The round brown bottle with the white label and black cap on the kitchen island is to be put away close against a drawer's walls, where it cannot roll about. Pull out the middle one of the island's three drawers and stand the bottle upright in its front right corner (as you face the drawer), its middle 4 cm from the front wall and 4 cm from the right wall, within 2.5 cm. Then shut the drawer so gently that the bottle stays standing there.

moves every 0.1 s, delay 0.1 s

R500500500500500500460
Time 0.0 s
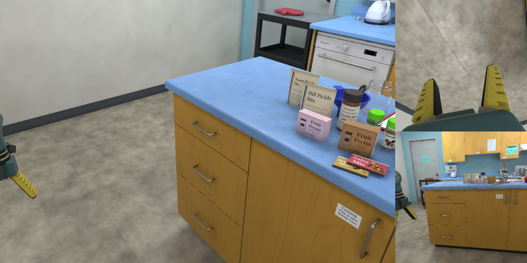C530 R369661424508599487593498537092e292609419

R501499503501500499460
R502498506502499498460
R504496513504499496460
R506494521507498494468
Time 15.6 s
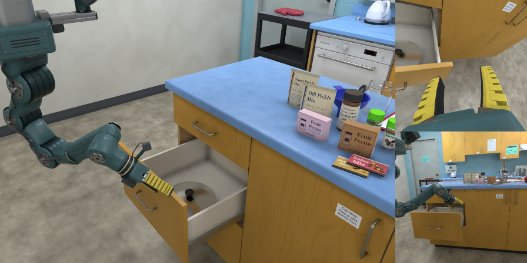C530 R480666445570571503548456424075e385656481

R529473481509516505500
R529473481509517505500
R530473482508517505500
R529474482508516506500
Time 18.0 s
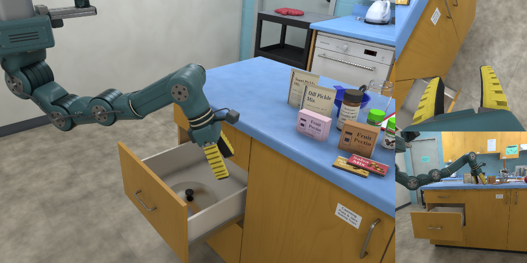C530 R522621418544589490478500402075e439601461

R500471500e500472500
R500470500e501471500
R500472500e501473500
R500476500e500476500
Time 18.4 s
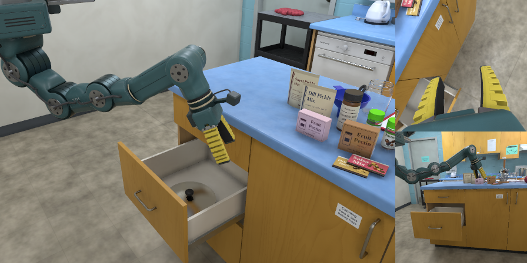C530 R522609418544589490478500402075e439589461

R500478500e500478500
R500480500e500480500
R500482500e500481500
R500480500e500481500
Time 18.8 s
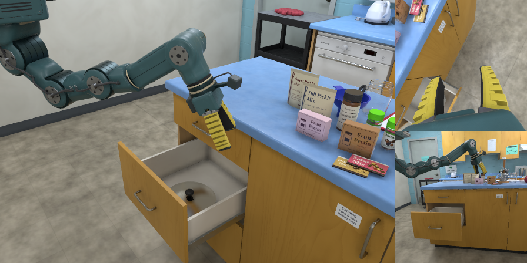C530 R522601418544589490478500402075e439580461

R500481500e500481500
R500481500e500481500
R500482500e500482500
R500483500e500484500
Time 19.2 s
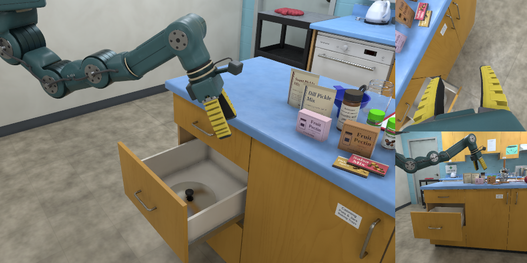C530 R522592418544589490478500402075e439572461

R500485500e500485500
R500485500e500485500
R500486500e500485500
R500485500e499484501
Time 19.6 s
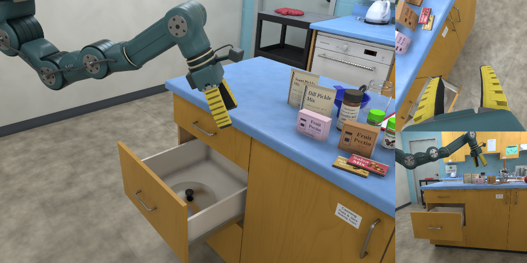C530 R522587418544589490478500402075e439566461

R500485500e499484501
R500488500e499486501
R500494500e499492501
Re500498500
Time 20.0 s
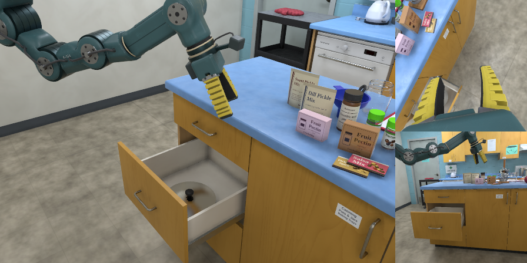C530 R522582418544589490478500402075e438560461

hold
Re500500500
Re499499500
hold
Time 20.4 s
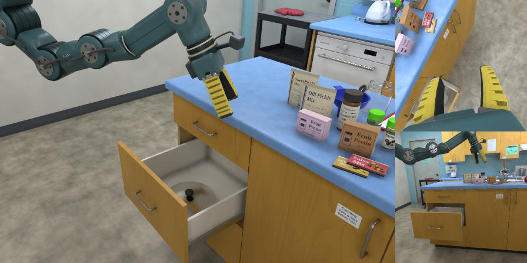C530 R522582418544589490478500402075e438560461

hold
hold
R500500500 B502500500
B508500500
B518500500
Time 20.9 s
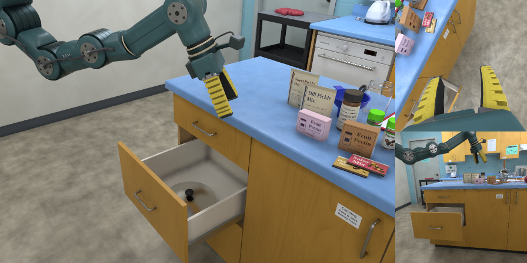C530 R522582419544589490478500402075e439560462

B528500500
B536500500
B544500501
B551500501
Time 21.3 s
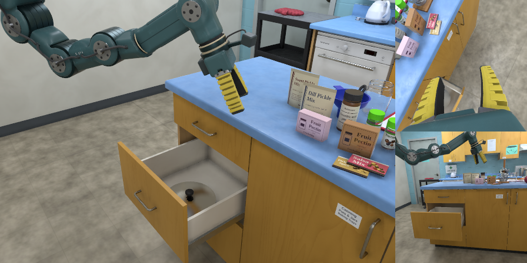C530 R532582426544589490478500402075e451560471

B557500500
B562500500
B566500500
B569500501
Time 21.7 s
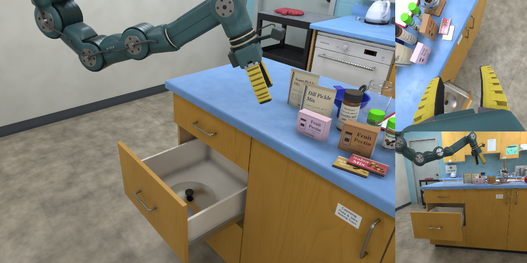C530 R552582441544589490478500402075e472560487

B571500501
B572500501
B571500500
B568500500
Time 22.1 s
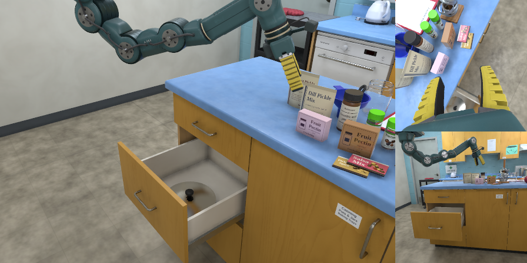C530 R577582460544589490479500402075e496560505

B565500500
B561500501
B556499501
B550499500
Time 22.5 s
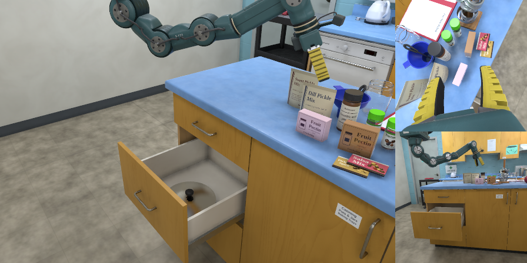C530 R598582477544589490479500402075e517560521

B542500500
B534500500
B526500500
B517500500
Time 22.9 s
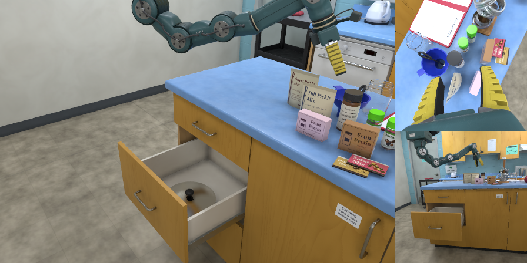C530 R612582487544589490479500402075e529560531

B508500500
hold
hold
hold
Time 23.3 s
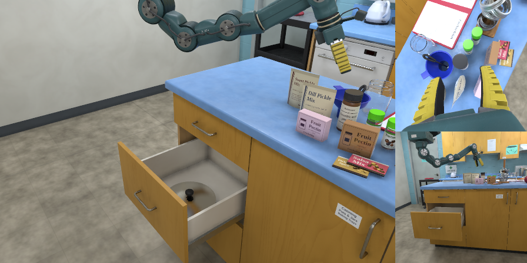C530 R614582489544589490479500402075e531560532

hold
R502505500
R504511500
R508520500500501500500
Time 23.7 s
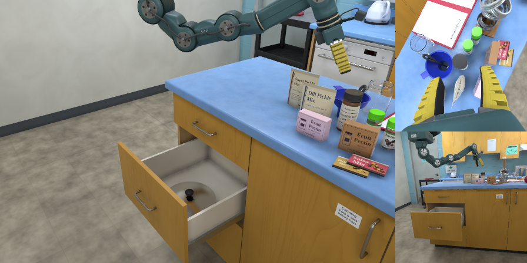C530 R615584489544589490479500402075e531561532

R511526499500502500500
R513531499500502500500
R514532498
R513530498500501500500
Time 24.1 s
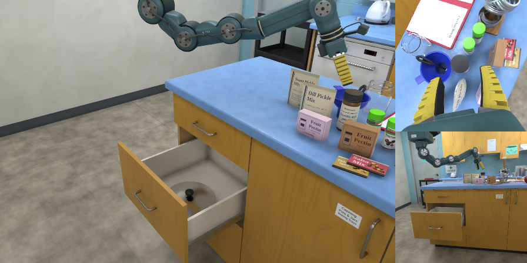C530 R620595489544589490476500403075e533564532

R512526498
R511521498
R509517498
R506511498
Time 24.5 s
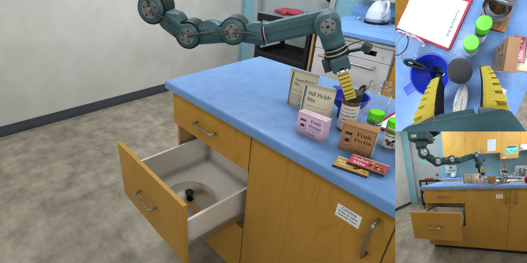C530 R625606488543590490476500403075e536563532

R504507499
hold
hold
hold
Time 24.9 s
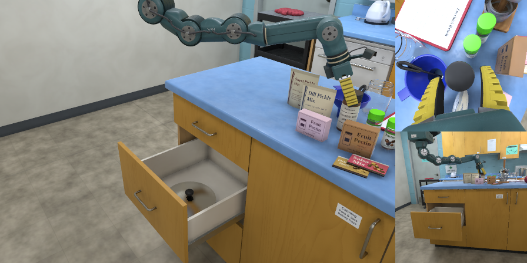C530 R626608487543589489476500403075e536563531

hold
R500500500500500500460
R500500500500500500460
R500500500500500500460
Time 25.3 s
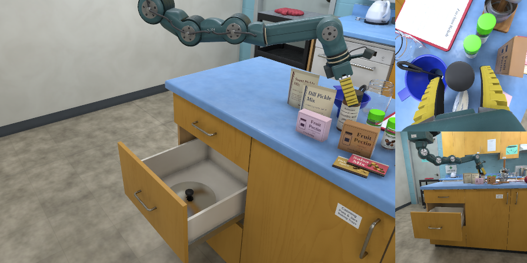C530 R626608487543589489476500403067e536563531

R500500500500500500460
R500500500500500500460
R500500500500500500490
R500500500500500500490
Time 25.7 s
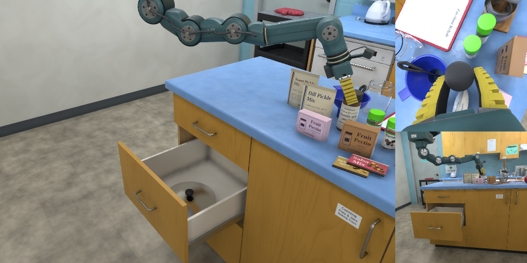C530 R626608487544589489476500403051e536563531

R500495500500500500490
R500488500499500500490
R501475500
R501466500
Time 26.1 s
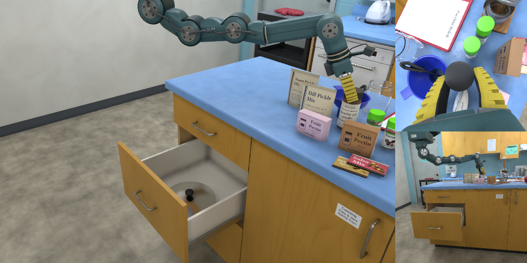C530 R626603488543589489476499403051e537561532

R500458500
R499456500
R499454500
R498456498
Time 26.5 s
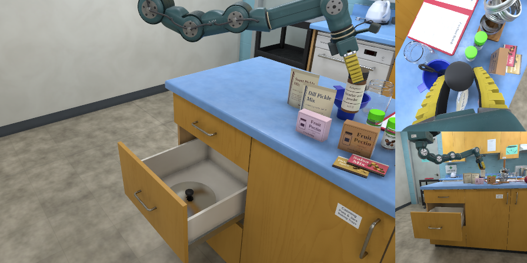C530 R626585488544589489476499403051e538550531

R495459496e501478496
R493464495e500486496
R493475495
R495485496
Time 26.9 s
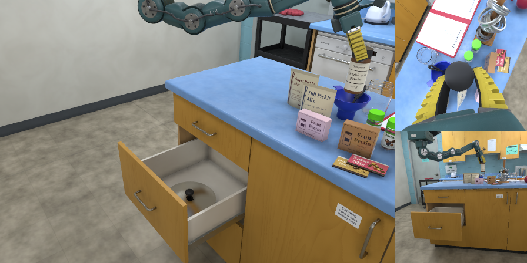C530 R623570486544589489476500403051e538543530

R497493498
hold
hold
hold
R497500497500501500500
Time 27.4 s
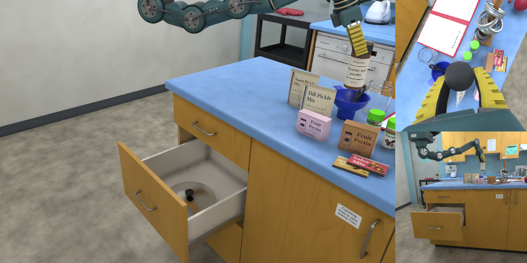C530 R623569485543589489476500403051e538542529

R491501494500503500500
R482502488500505500500
R475504484501507500500
R467505478501509500500
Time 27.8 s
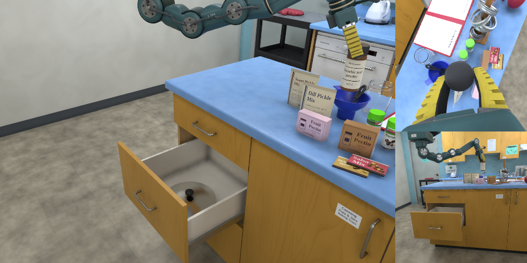C530 R614570480543589485468500405051e535549528

R460506474500511500500
R455507471500512500500
R454508470500513501500
R454511472501513501500
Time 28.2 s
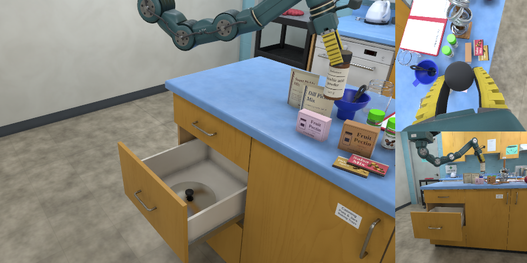C530 R595573468540589478451500413051e527561523

R454514475501513501500
R453520479500513501500
R454524483500514501500
R455529488500514500500
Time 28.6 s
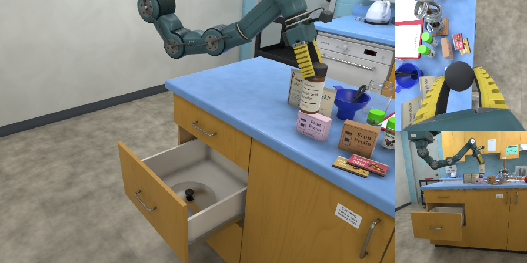C530 R578580460535589472437500422051e518574521

R456531491500513500500
R455534493501513501500
R455534493501513501500
R456535494500513501500
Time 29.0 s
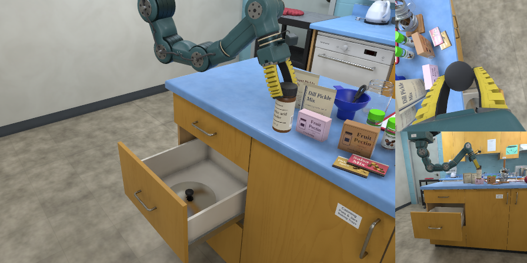C530 R559594457530589466424501435051e506588524

R456535496500513501500
R458536499500513500500
R460536503500513500500
R462538509501514501500
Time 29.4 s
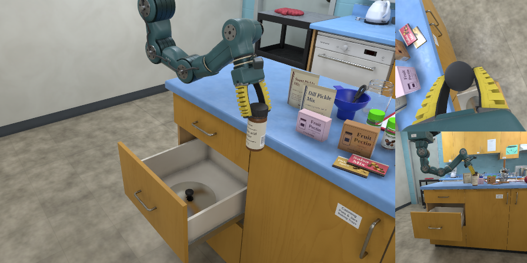C530 R541609456523589461413501451051e494600530

R464539513501513501500
R466540516500513501500
R466540518500513500500
R467540519500513500500
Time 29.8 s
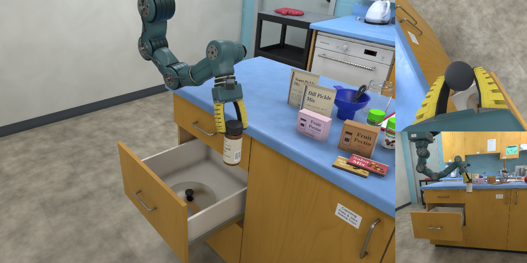C530 R526626463515589458405501469051e481610542

R467540519500513500500
R467541520501513501500
R467541520501513501500
R467540519500513500500
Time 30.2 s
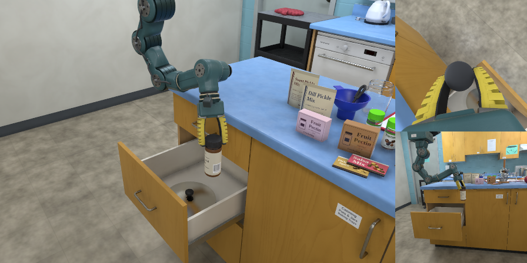C530 R512644471506590456401500488051e468615554

R467540519500513500500
R468541519500512501500
R470542518500511500500
R474544516500509500500
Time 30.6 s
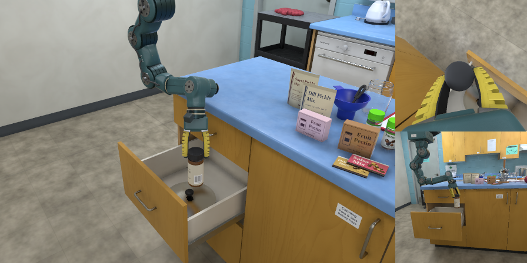C530 R498661479498590456400500506051e456616565

R478546514500508500500
R485547510500505500500
R489546507500503500500
R494540504
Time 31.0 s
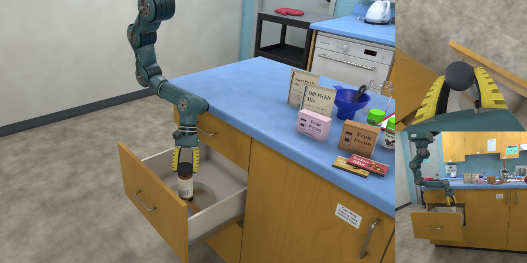C530 R491682484494590456401500515051e452618569

R497533502
R499523501
R499514501
R499506501
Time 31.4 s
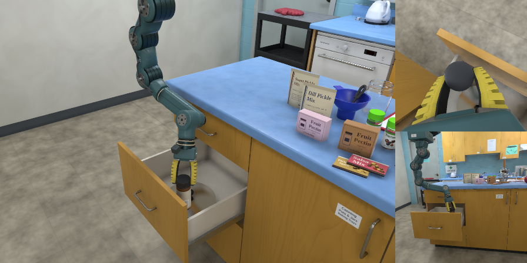C530 R490693484494590456401500515051e453619568

hold
hold
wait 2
R500504500
R500511499
